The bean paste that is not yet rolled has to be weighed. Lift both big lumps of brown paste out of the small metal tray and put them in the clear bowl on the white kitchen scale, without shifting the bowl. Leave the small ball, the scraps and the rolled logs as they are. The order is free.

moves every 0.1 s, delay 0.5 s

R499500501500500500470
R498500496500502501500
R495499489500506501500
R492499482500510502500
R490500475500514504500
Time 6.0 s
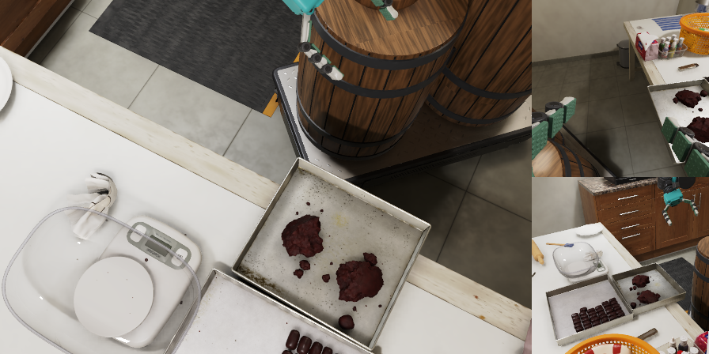C569 R536680371569555453433525430116

R489503472500516505500
R489507471500517505500
R489511471499517505500
R488514471499517505500
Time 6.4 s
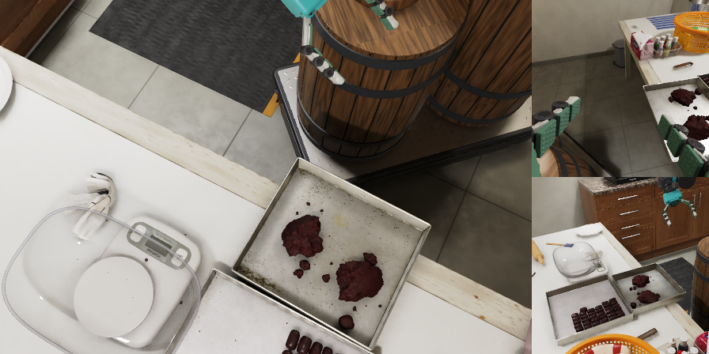C569 R534680367564557448427524435096

R488517472499518505500
R488521473500518505500
R488525474500517505500
R487529475500517506500
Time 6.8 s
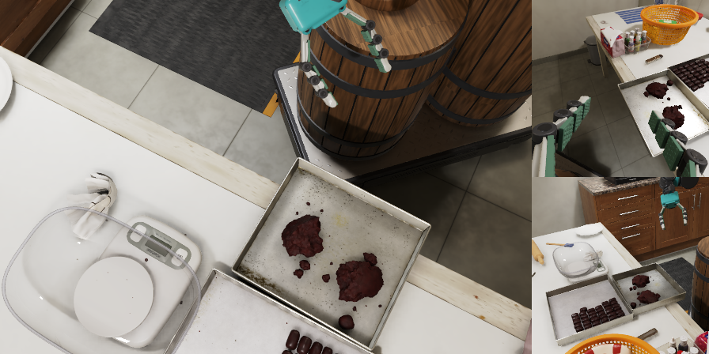C569 R530683354547561436413518454086

R487532476500517506500
R488535477500517505500
R488538478500517505500
R488539479500517505500
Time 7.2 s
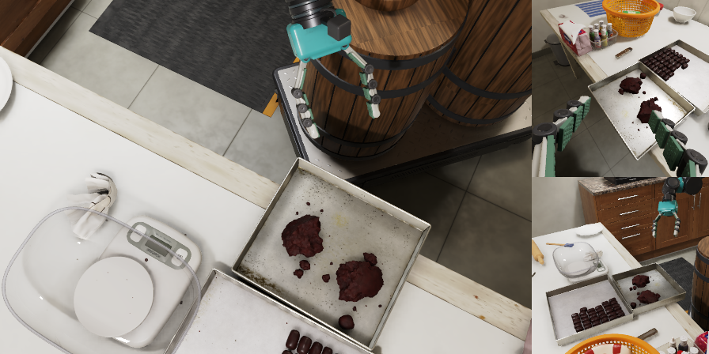C569 R525692342526563427403512477086

R490535483500514504500
R493527488500510503500
R496517494501506502500
hold
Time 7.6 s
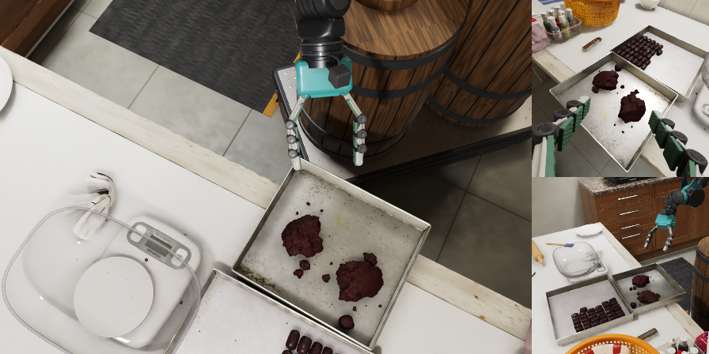C569 R520707331502564423400505501086

hold
hold
hold
hold
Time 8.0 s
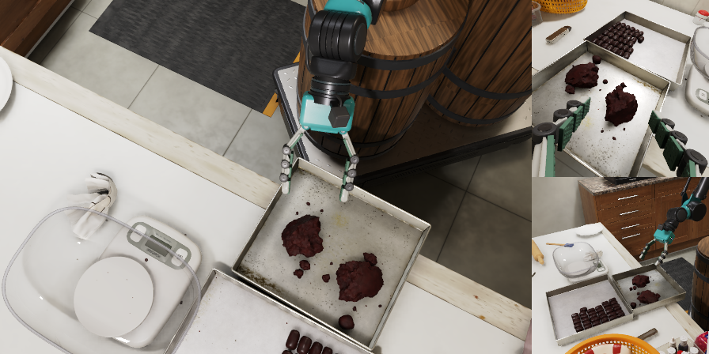C569 R517719325487564424401500517086

R498500501
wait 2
R499501500
R498509494
R497519487
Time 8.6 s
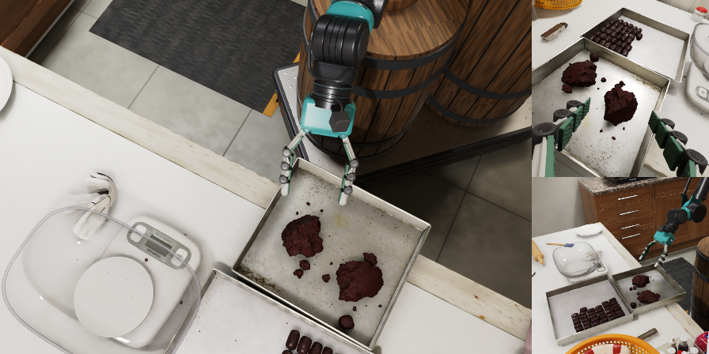C569 R517719326487564425402500517086

R496528480
R495532478
R495530480
R496524484
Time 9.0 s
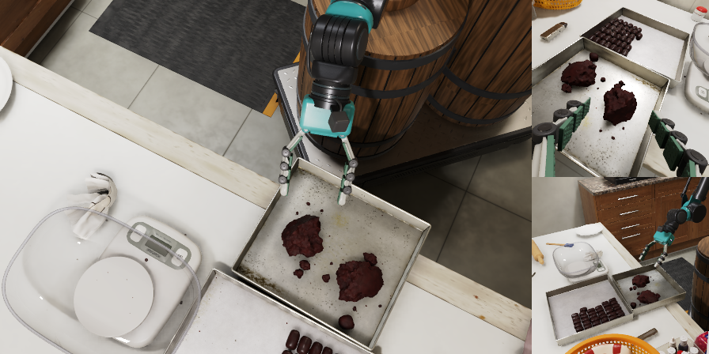C569 R517720325487564425402500517086

R497518488
R498513491
R499506496
hold
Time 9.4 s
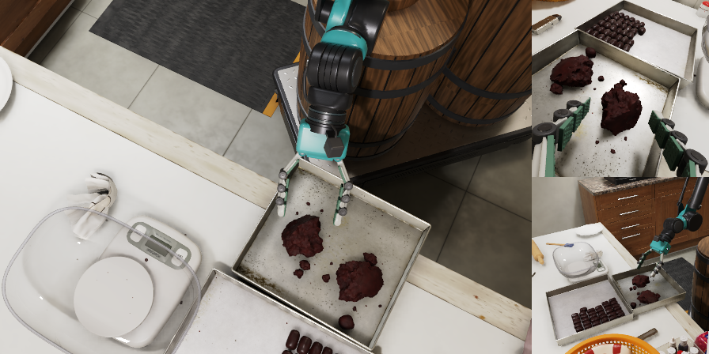C569 R515732317487564424402500517086

hold
R499500500500500500460
R499500500500500500460
R499500501500500500460
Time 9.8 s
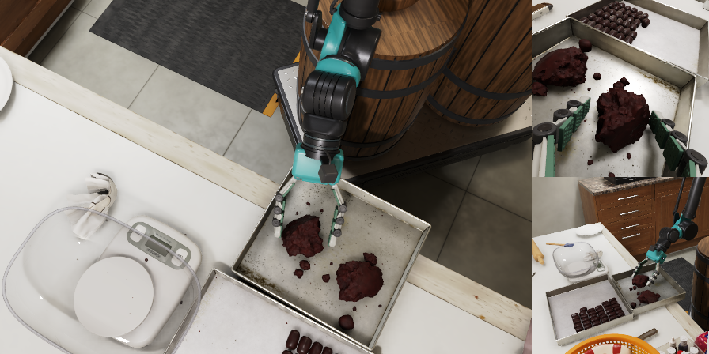C569 R514740312487564424402500517086

hold
R499499501499500500460
R500499500500500500462
R499501500500500500500
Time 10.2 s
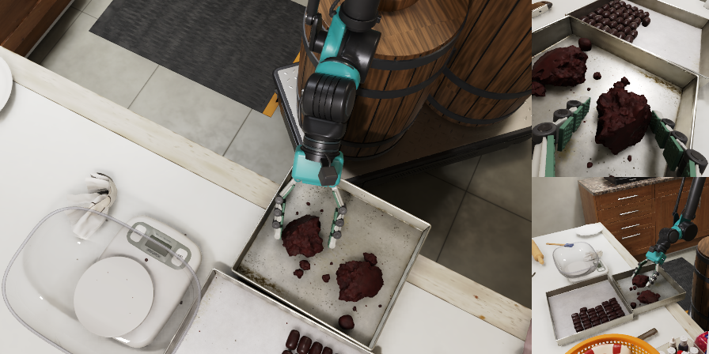C569 R514740311487564425402500517086

hold
R499502500
hold
hold
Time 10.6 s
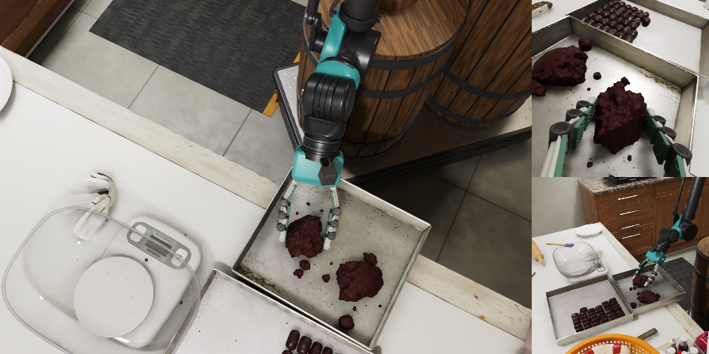C569 R514739312487564424402500517056

hold
R499493500501500500490
R498484499
R496472499
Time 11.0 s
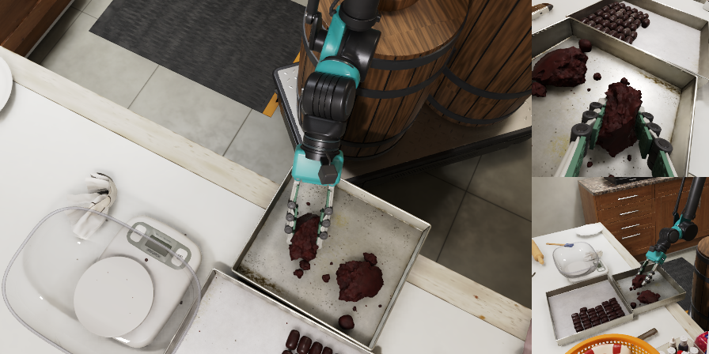C569 R514739312487564424402500517038

R492464499499501500500
R487459498500502499500
R484459497
R483466496500501500500
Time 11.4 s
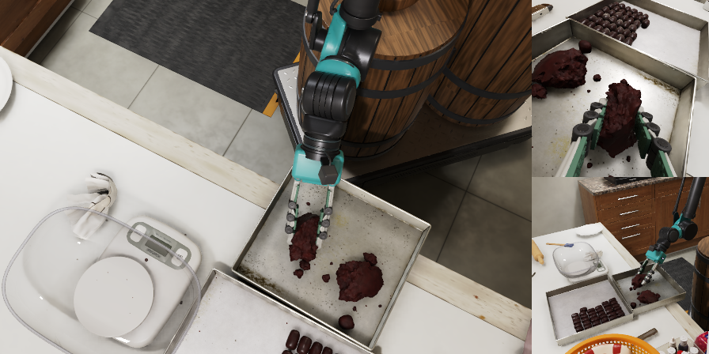C569 R514736311487565425402500517037

R485475497
R491487498499501500496
R497496500499501500509
hold
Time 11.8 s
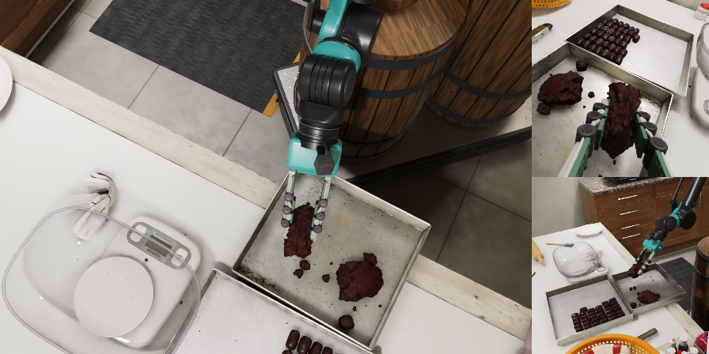C569 R509720310486566426402501519030

R499499501
hold
hold
hold
